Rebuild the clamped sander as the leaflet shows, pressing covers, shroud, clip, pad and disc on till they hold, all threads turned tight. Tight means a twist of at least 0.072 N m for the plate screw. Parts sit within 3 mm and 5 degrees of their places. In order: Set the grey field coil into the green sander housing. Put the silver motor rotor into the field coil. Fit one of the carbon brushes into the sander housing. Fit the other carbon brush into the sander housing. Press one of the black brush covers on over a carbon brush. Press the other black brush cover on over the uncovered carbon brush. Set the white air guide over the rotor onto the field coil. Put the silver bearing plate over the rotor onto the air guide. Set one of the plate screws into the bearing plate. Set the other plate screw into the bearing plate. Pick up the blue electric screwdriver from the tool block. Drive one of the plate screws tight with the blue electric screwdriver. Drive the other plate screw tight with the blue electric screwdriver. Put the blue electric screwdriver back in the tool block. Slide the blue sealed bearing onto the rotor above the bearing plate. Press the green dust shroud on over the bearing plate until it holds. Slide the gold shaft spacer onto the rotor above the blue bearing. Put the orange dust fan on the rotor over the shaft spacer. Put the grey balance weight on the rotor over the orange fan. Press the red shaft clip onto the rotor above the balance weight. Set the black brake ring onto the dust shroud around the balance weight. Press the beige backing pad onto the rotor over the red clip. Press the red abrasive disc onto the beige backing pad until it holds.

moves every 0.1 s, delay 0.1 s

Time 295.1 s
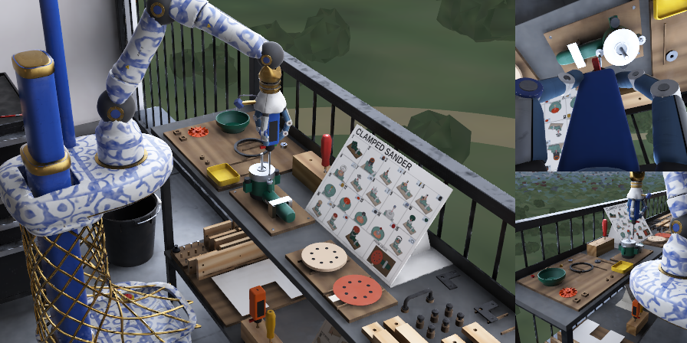C530 R509765759501600503531497595041t500468645i522513644m475512644e435675781

R499504500
R500504500
R500502500
hold
hold
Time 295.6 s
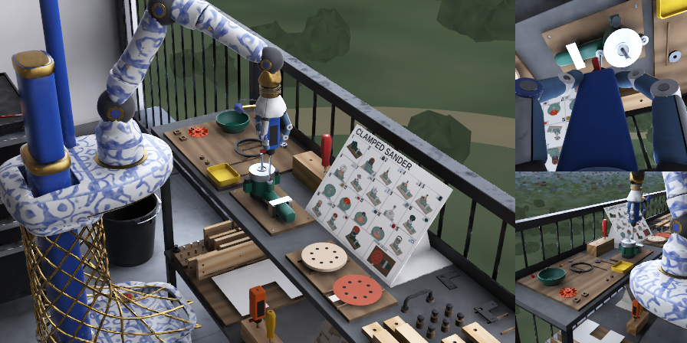C530 R509767759501600503531497595041t500468645i523512644m476511644e436676780

R500501500
R500503500
R500504500
R500505500
hold
R500506500i466473470m538471466
R500506500500501500500
hold
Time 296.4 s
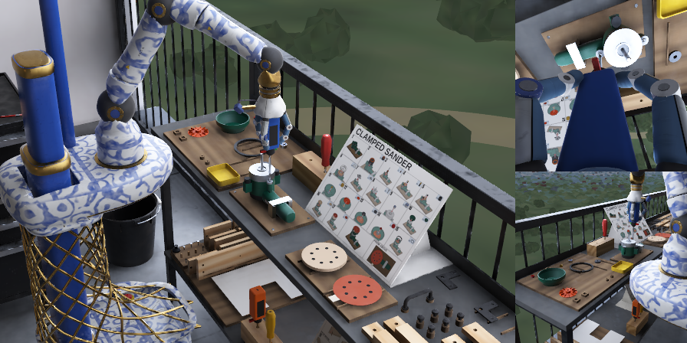C530 R509767759501600503531497595041t500468645i523512644m476512644e436676780

hold
hold
hold
R500505500500501501500
hold
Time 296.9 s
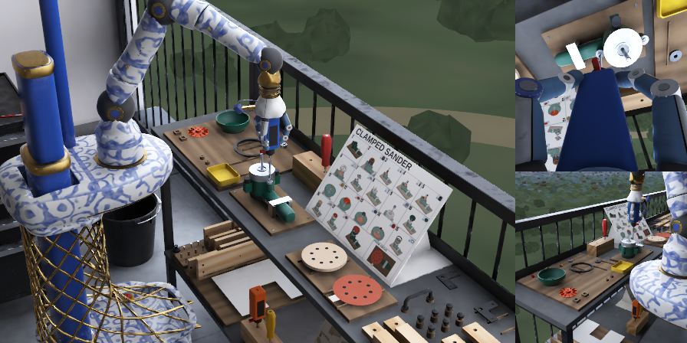C530 R509768759502600503532497595041t500468645i523512644m476512644e436676780

R500506500
hold
hold
hold
R500506500500501500500i466472470m537472466
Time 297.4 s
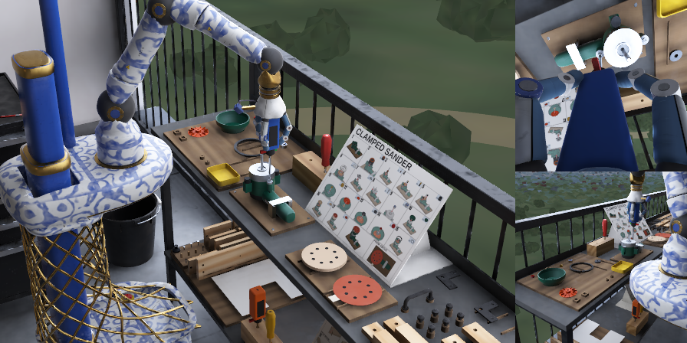C530 R509768759501600503533497594041t500468645i523512644m476512644e436676780

hold
hold
hold
R500504500
R500503500
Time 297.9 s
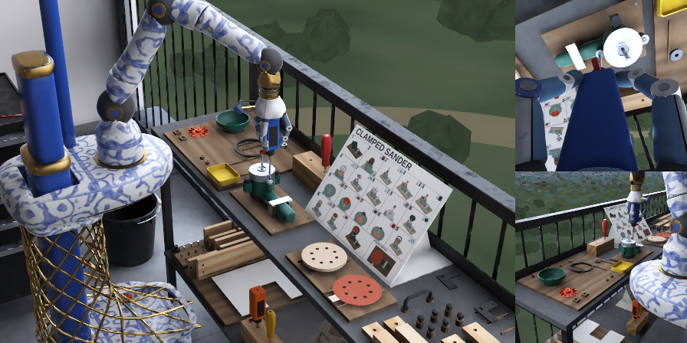C530 R509768759502600503533497594041t500468645i523512644m476512644e436676781

hold
R500502500500501501500
Rt500541475i467472471
hold
hold
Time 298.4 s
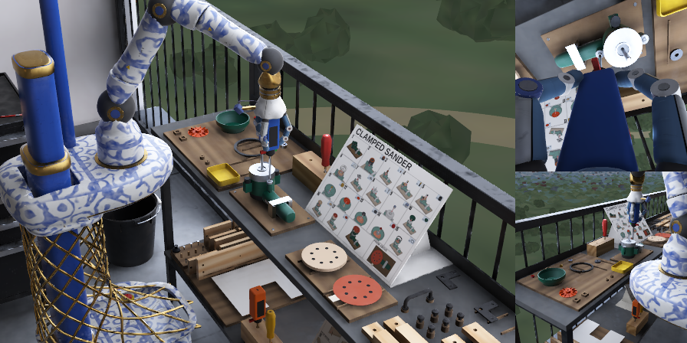C530 R509768759501600503534497594041t500468645i523512644m476512644e436676781

R500502500500501500500
hold
hold
hold
hold
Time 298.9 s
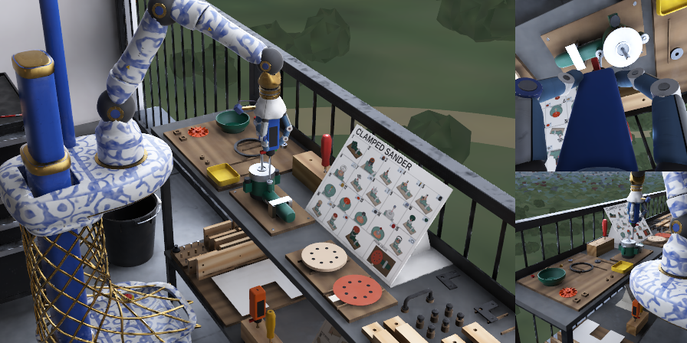C530 R509768759501600503535497594041t500468645i523511644m476512644e436676781

hold
hold
R500503500500501500500
hold
R500502500
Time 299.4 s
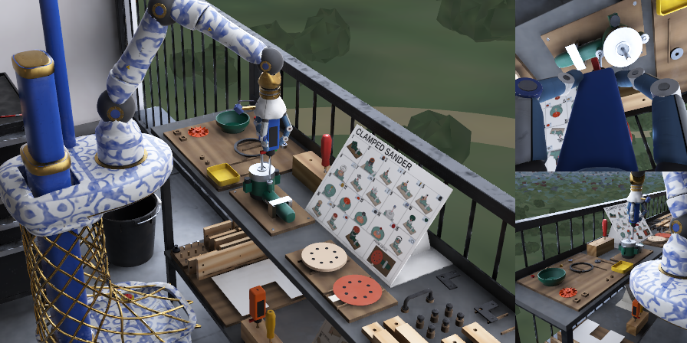C530 R509768759501600503535497593041t500468645i523511644m476512644e436676781

hold
hold
R500502500500501500500
hold
hold
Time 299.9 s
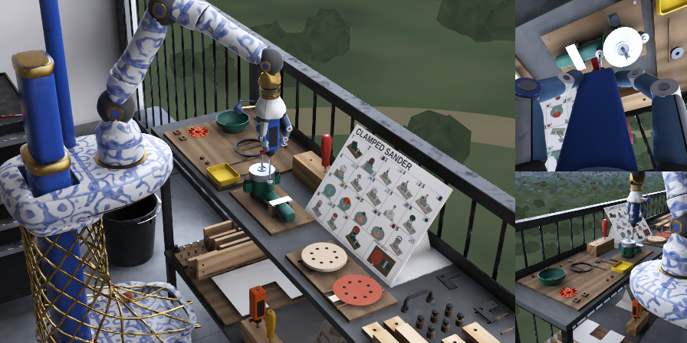C530 R509768759501600503536497593041t500468645i523511644m476512644e436676781

hold
hold
hold
R500502500500501501500
hold
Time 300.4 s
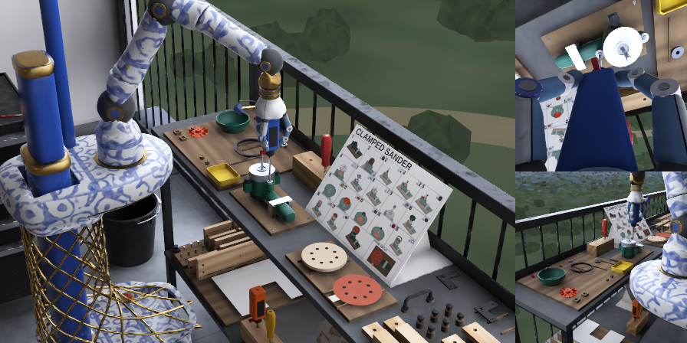C530 R509768759502600503536497593041t500468645i523511644m476512644e436676781

R500502500500501500500i468472472m536471467
hold
hold
R500502500
hold
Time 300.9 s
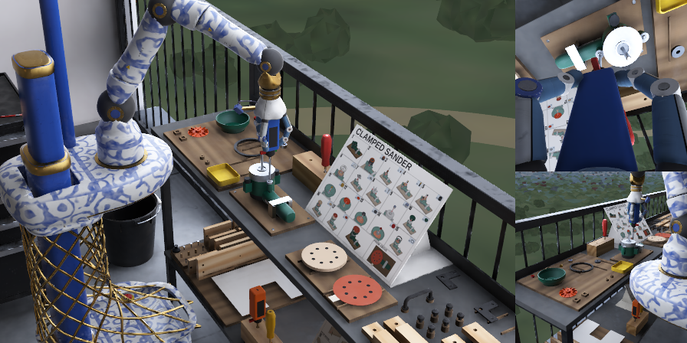C530 R509769759501600503537497593041t500467645i524511644m476511644e437676781

hold
R500502500500501500500
hold
hold
hold
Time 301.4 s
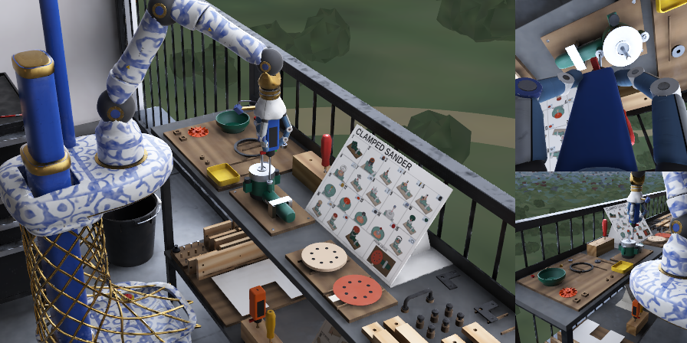C530 R509769759502600503538496592041t500467645i524510644m477512644e436676781

R500499500500500500500
Rt500542475i465475473m533469468
hold
Ri463478472m531468468
hold
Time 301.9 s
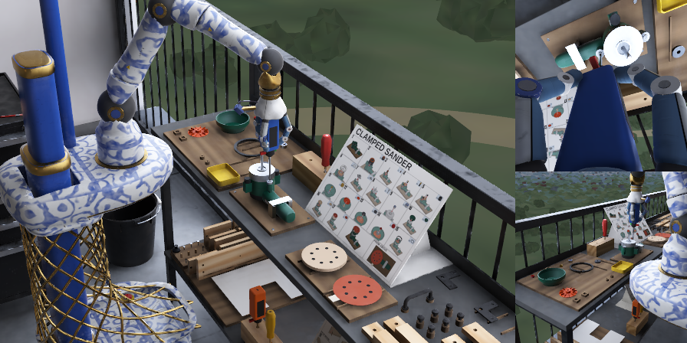C530 R509769759502600503537497593041t500467645i527508644m480513644e436676781

hold
R500499500500500500500
R500499500500499500500i462477471m531468468
R500499500500498500500
R500498500500498500500
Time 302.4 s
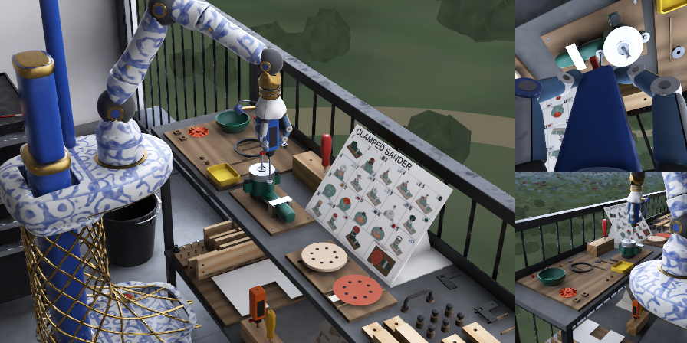C530 R509769759502600503536497593041t500467645i527509644m479513644e436676781

R500494500
R500490500
R499486500
R500486500
R500490500i462477471
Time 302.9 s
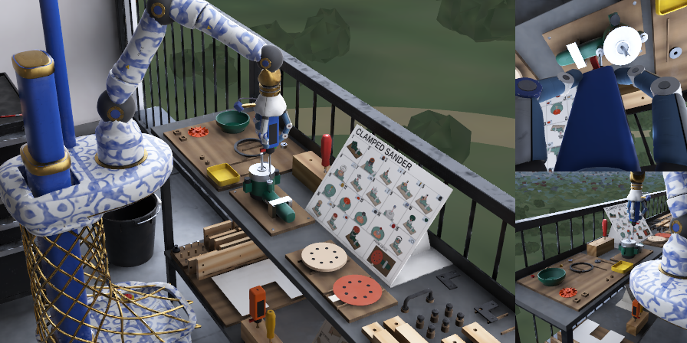C530 R509765759502600503534497594041t500467645i526509644m479512644e435675780

hold
hold
hold
R503492504500499500500
R507486509
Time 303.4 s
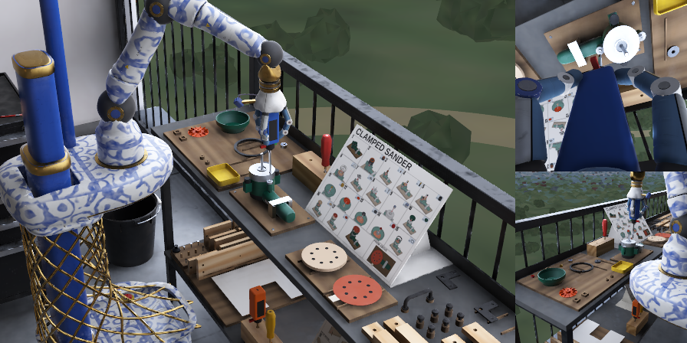C530 R509763759502600503534497594041t500467645i525510644m478512644e434675780

R516490520
R524500530500500501500i462477470m532468468
R531507539
R534510542500499500500
R534511543
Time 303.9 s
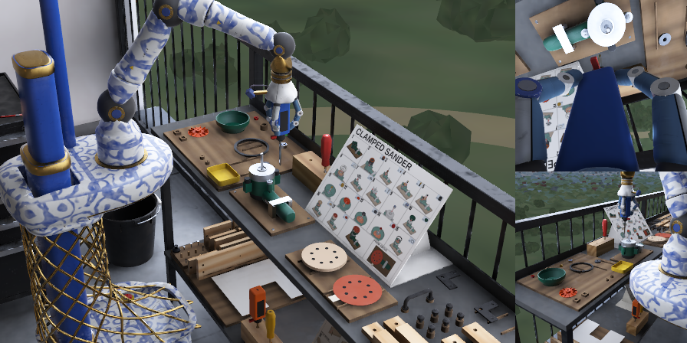C530 R519761771501600503534497594041t500467645i524511644m477511644e441679784

R534511544
R535511544501499500500
R534511543
R528510536
R521507527
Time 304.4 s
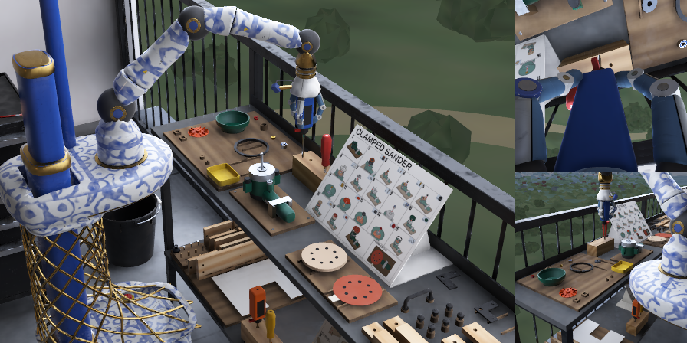C530 R536767794499600503532497595041t500467645i522512644m475510644e457692792

R511502514500500499500
R504500505t500542474i466474470m536471468
hold
hold
hold
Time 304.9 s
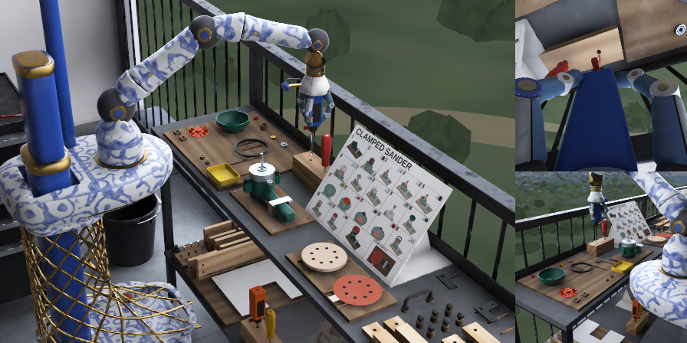C530 R542770802500600503532497595041t500467645i522512644m475510644e462699795

hold
R500498499
R500498499
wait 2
R499504499500499500500i467473471m536472469
R498509498
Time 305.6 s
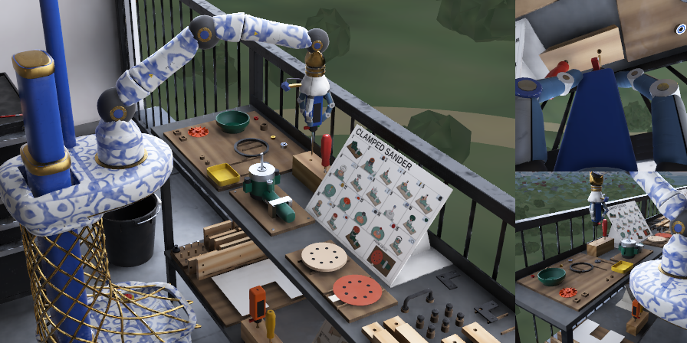C530 R542769801500600503532497595041t500467645i522512644m475510644e462699795

R498512499500499501500
R499513500
R500516500
R499520499
R499524499
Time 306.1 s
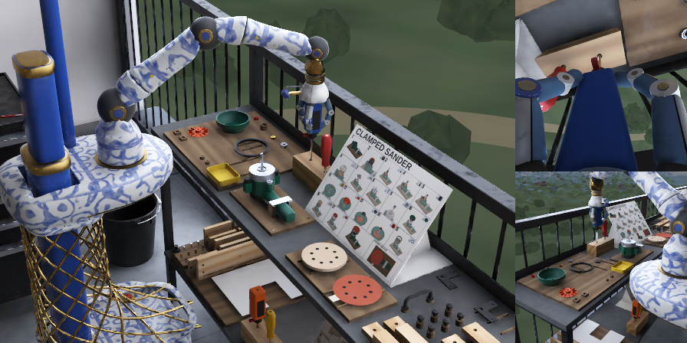C530 R542776801499600503531497595041t500467645i523511644m475510644e463700795

R500526500
R500523500e503506505
R499516500e502504505
R499507500
hold
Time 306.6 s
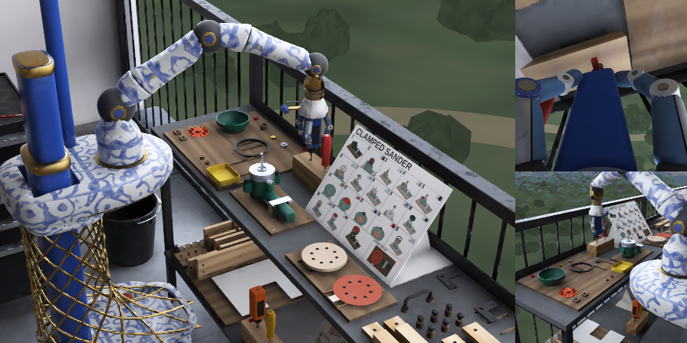C530 R542789801499600503531497595041t500467645i523511644m475510644e465703796

hold
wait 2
R500500500t500524490i480486489m521485488
Rt500499500i499500500m501500500
Ri501500500m499500500
Rt500499500i501500500m499500500
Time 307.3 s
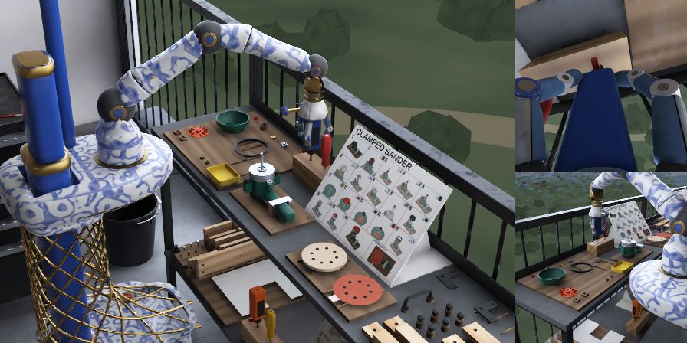C530 R542789801499600503531497595044t500465645i524512645m474512645e465703796

Rt500499500i501500500m499500500
Rt500498500i502501500m499500500
Rt500491501i512507501m490507501
Rt500488501i515509501m485511501
Rt500492501i512508501m489509501
Rt500498500m495505500
Rt500502500m500501500
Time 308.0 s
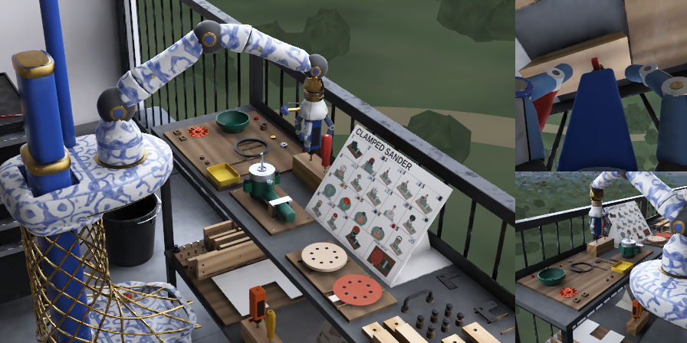C530 R542789801499600503531497595073t500453646i537520646m462521646e465703796

Ri500501500
R500496500
R500489500m500501500
R500478499
R500468499
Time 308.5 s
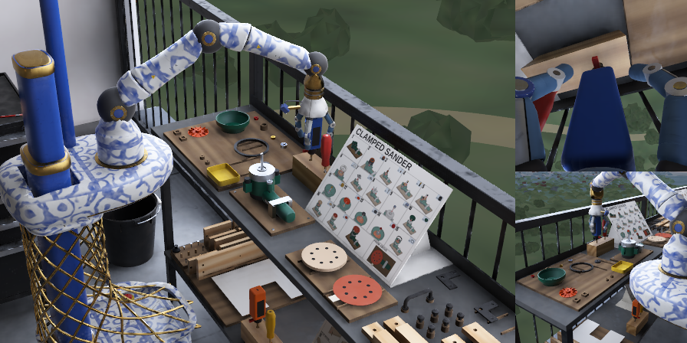C530 R542786801499600503531497595074t500455646i539523646m461522646e464703796

R500460500499500500500
R500454500
R500455500499500500500
R500460499499500500500
R500472500
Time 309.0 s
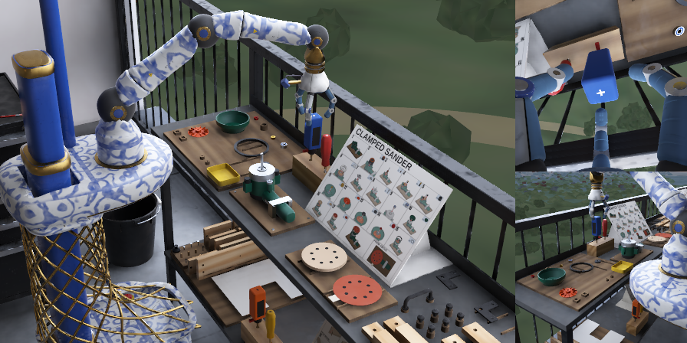C530 R542765801500600502531498595074t500455646i539523646m461523646e461698795

R500487500
hold
hold
hold
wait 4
R494497513t500505500i495497500m504497500
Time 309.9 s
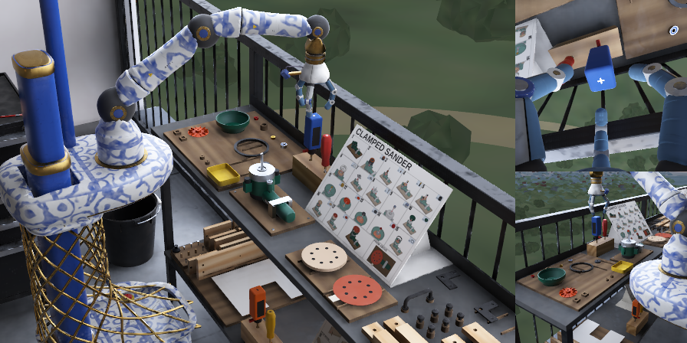C530 R542760801500600501531499595074t500455646i539523646m461523646e461698794

R487495526t500511500i491494500m509494500
R481498538t500512500i490494500m510494500
R478505543t500512500i490494500m510494500
R478514544t500512500i490494500m510495500
R479520543t500504499i495497499m505498499
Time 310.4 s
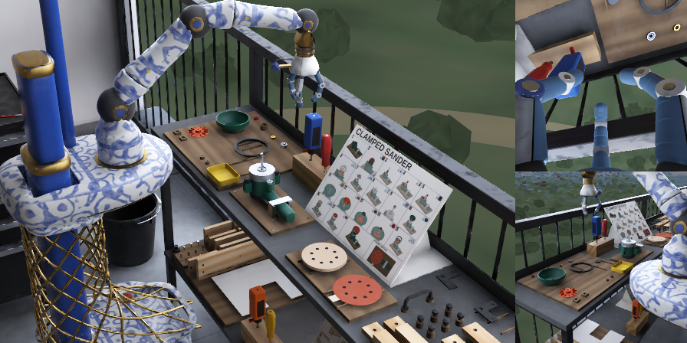C530 R533760817500600501531499595047t500469646i528516646m472516646e455693801

R482527540t500518493i477487489m522487490
R485533536t500502500i497499500m502499500e494505521
R488539531i501501502m500500502
R490543528t500507498i491495497m509494497
R492545524t500498501i504502502m497501502
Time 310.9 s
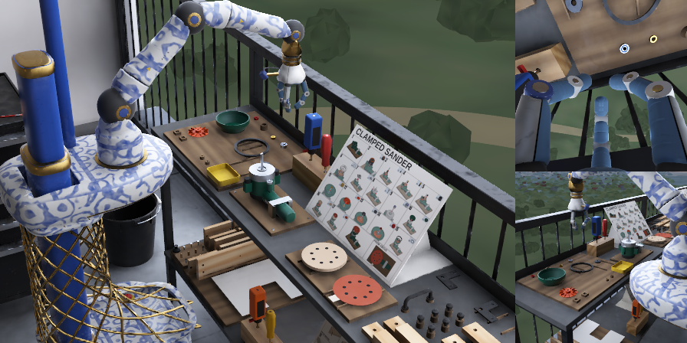C530 R525777836499600501531499595028t500478646i518511645m481511645e451694811

R493547521i504502502
R494548519t500493503
R495547517
R496539512
R497529507
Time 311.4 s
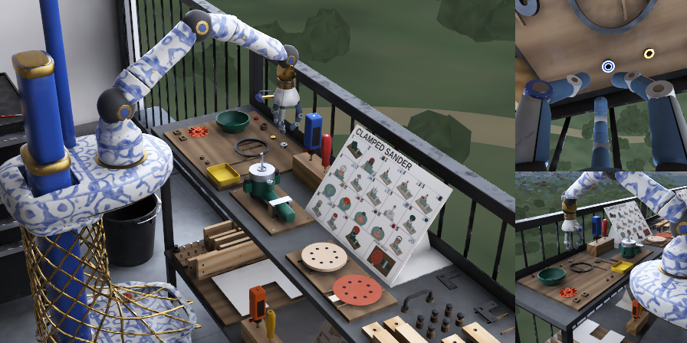C530 R522802846499600501531500595031t500476646i520512647m479511646e455703818

R499516503
hold
hold
hold
hold
R500507502
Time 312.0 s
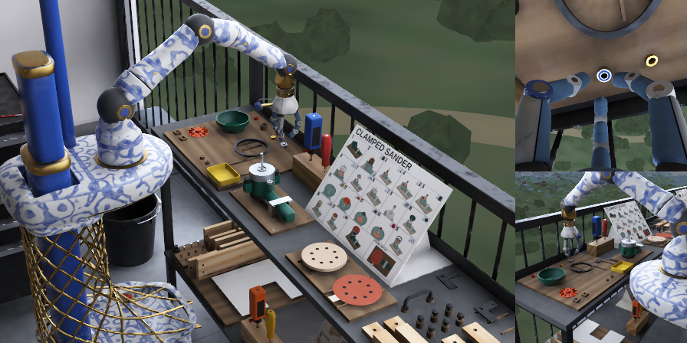C530 R521808848499600501531499595032t500476647i520512647m479512646e456706820

R500514504
R500518504
R500517502
R500514500
R500511499
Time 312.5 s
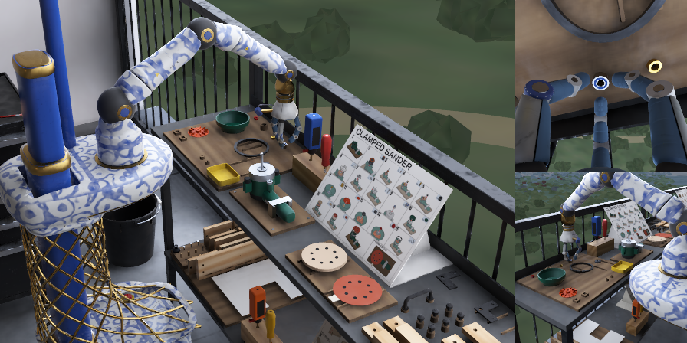C530 R521814849499600501531499595032t500476647i520512647m479512646e458710822

hold
R500502500
hold
R500501500499500500500
hold
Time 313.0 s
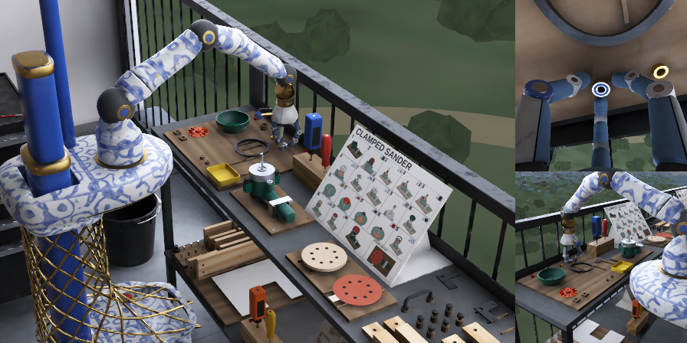C530 R522817849499600501531499595032t500476647i521512647m479511646e459712822

Rm500501500
Rt500503500i498499500m502500500
Rt500505500i496498500m504498500
Rt500505500
Rt500505500i496498500m504498500
Rt500505500i496498500m504498500
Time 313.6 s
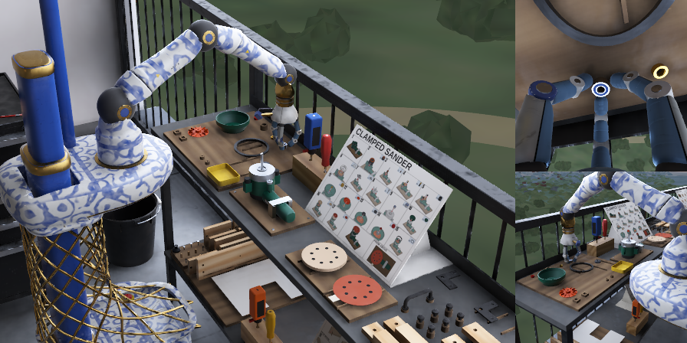C530 R522817849499600500531500595025t500480647i518510646m482510646e459712822

Rt500505500i496498500m504498500
R500500500t500505500i496498500m504498500
Rt500502499i498498499m502499499
R500501500t500505497i493496496m506496496
Rm507496496
Rm506496497
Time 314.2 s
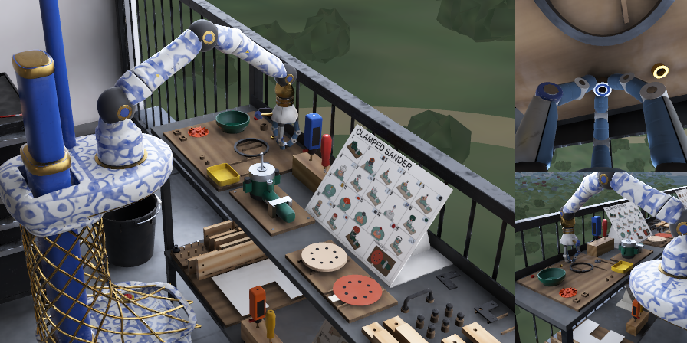C530 R522817849499600500531500595018t500485647i515509647m485509646e459712822

hold
Rm506497497
hold
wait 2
R499492495
R498483489
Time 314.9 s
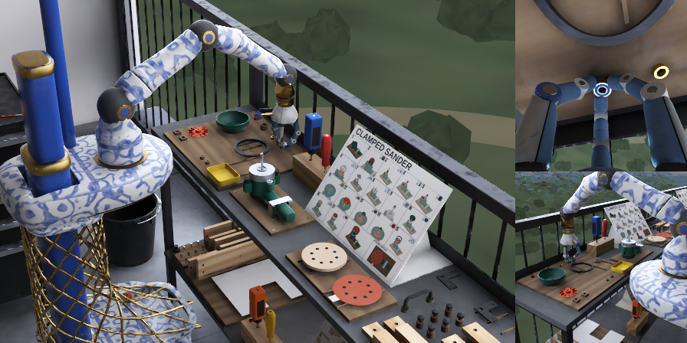C530 R522817849499600500531500595017t500485646i515509646m485508646e459712822

R495476477
R492475466
R490474457
R489474453
R488474450e485471477
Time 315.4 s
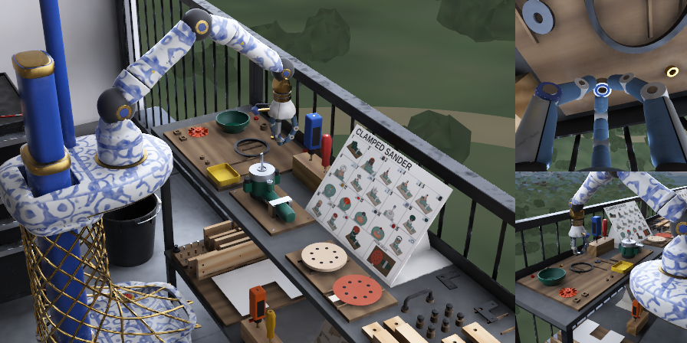C530 R519806835500600501531500595017t500485646i515509646m485508646e454699814

R488474450
R488474450
R488474449
R488474449
R488474450
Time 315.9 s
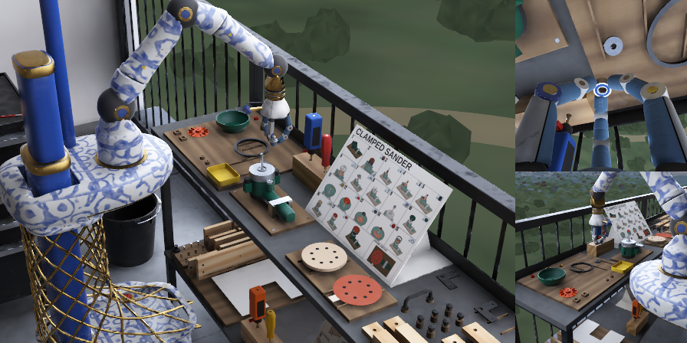C530 R512793809500600501531499595017t500485646i515509646m485508646e446685801

R488474450
R489474450
R488475450i494496497m506498498
R489477451499500501500
R490485459
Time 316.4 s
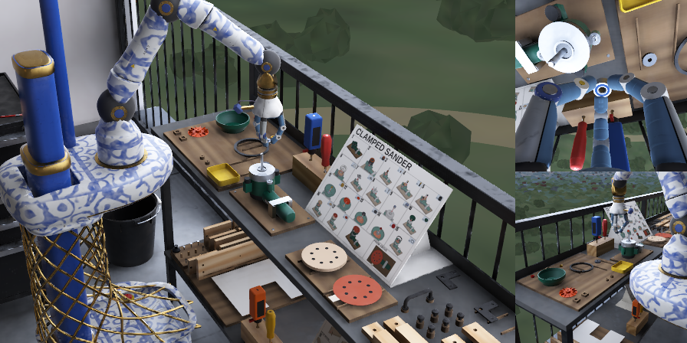C530 R506779783500600501531499595017t500485646i515509646m485508646e436676789

R493494469
R496499483
hold
hold
hold
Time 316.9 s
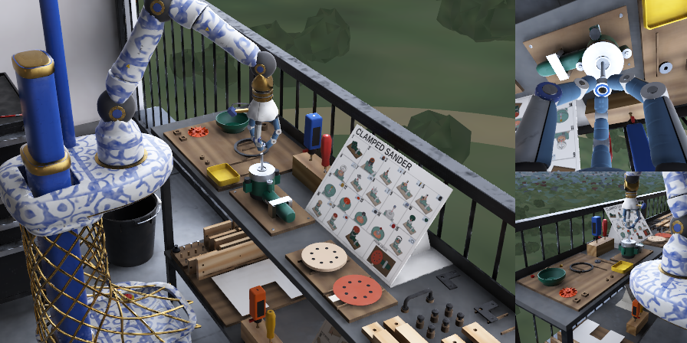C530 R503775769499600500531500595017t500485646i515508646m485509646e434675784

hold
R500506500
R499511500
R499512500
R499511500
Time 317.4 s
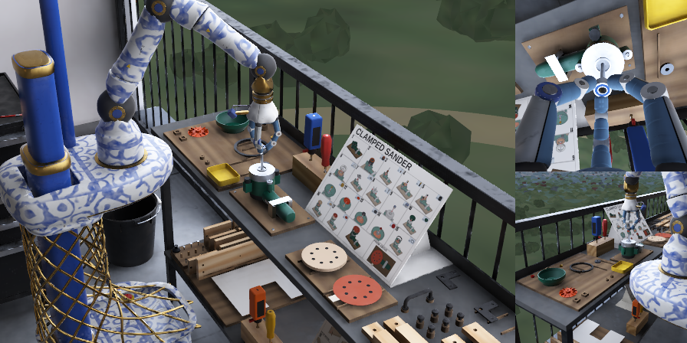C530 R503778769499600500531500595017t500485646i515509646m485509646e435675784

R500515501
R500519501
R500523500
R500524499
R500520500
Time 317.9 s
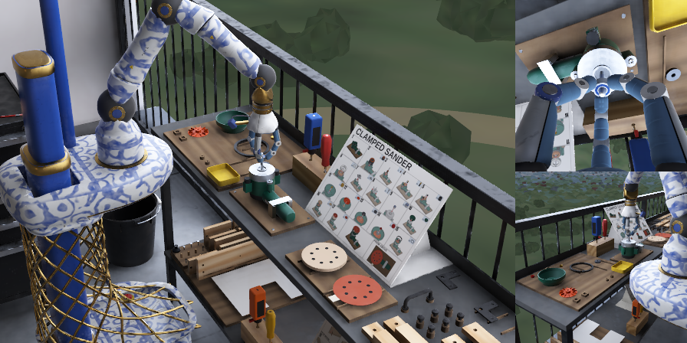C530 R503787770499600500531500595017t500485646i515509646m485509646e439677784

R500513500500500500500
R500506500
hold
hold
Rt500502499i496498499m503499499
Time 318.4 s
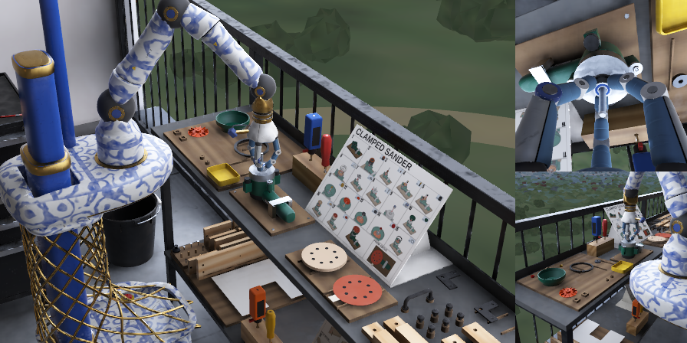C530 R503793769499600500531500595017t500485646i515508646m486509646e442680784

Rt500501500i499500500m500500501
Rt500499500i501500500m499501500
Rt500498500i501501499m498501500
Rt500498499i502501499m497502500
Rt500497500i502502500m496502501
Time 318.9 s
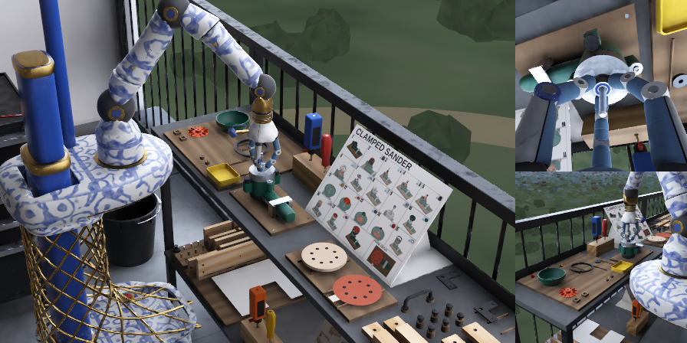C530 R503793769499600500531500595019t500483647i517509647m486509646e442680784

Rt500494500i504503500m493503501
Ri502502500m496502500
Rm498501500
hold
R500497500
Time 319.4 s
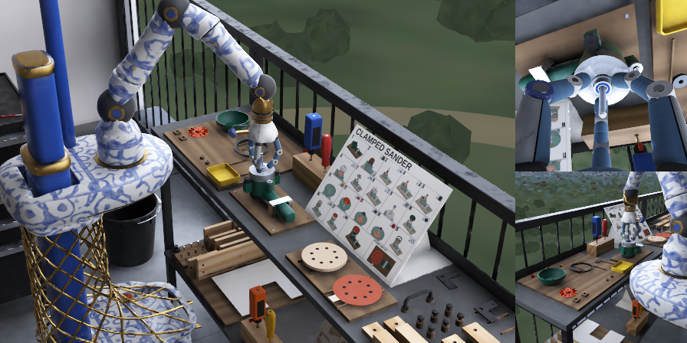C530 R503793769499600500531501595030t500477646i520512646m480512646e442680784

R500491500
R500484500
R500477500
R500472500
R500471500
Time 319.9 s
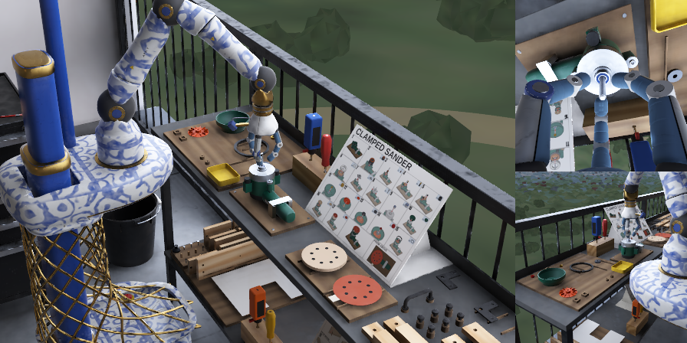C530 R503785769499600500531500595031t500477646i520512646m480512646e439678784

R500478500
R500489500
hold
hold
hold
R497497515t500494500i506503500m495503500
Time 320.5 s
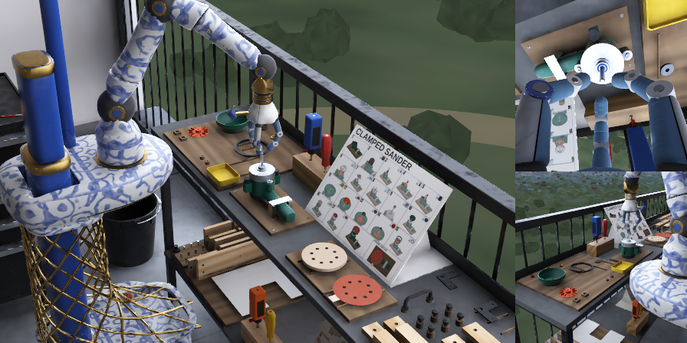C530 R503778770499600500531500595031t500477646i520512646m480512646e435675784

R493495531t500488500i511506500m490506500
R490500544t500484500i515508500m486508500
R490507551t500482500i516509500m484509500e492498517
R489512553t500482500i516509500m483509500e495500518
R488512554t500482500i516510500m483510500e496501517
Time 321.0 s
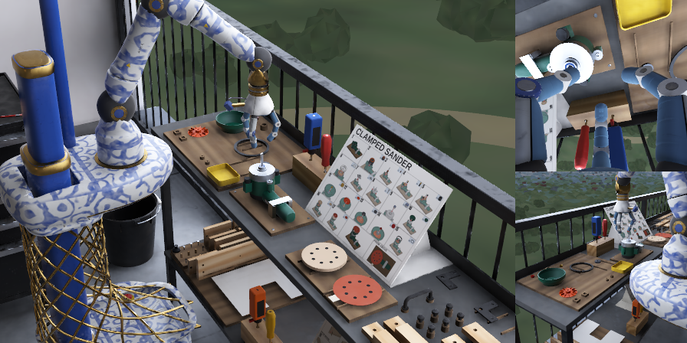C530 R499778786499600500531501595062t500460647i534519646m467519646e431674789

R488512554501500500500t500482500i516510500m483510500e497502516
R489512554t500482500i517510500m484510500e499503517
R488512554t500482500i517509500m484509500e500504519
R488512553t500487500i512507500m488507500
R489512553i507504500
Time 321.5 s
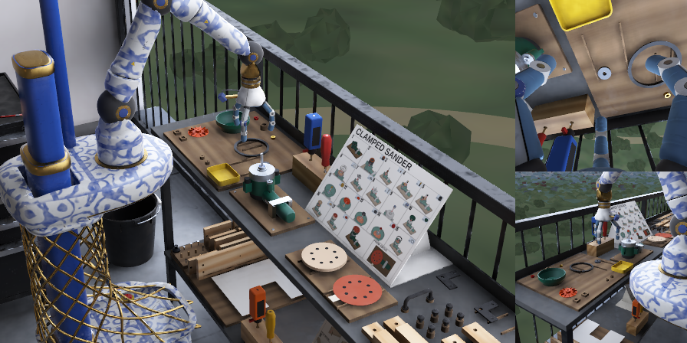C530 R493785814499600500531501595119t500432647i558534647m442534647e430675798

R489512553
R489512553
R488512554501500499500
R488511554
R488511554
